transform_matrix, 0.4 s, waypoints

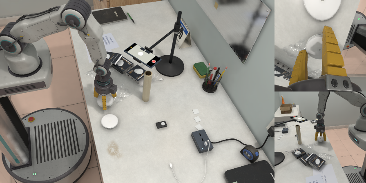R 393 -170 39, 0 0 -100, -96 -28 0, 78. Camera 273 -980 1123, 21 59 -78, 96 -28 4
matrix: 0.277 -0.961 0.002 0.393 -0.961 -0.277 -0.001 -0.170 0.001 -0.001 -1.000 0.039; gripper: 0.078

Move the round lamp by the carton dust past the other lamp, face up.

matrix: 0.488 -0.873 -0.006 0.386 -0.873 -0.488 -0.002 -0.103 -0.001 0.006 -1.000 0.029; gripper: 0.070
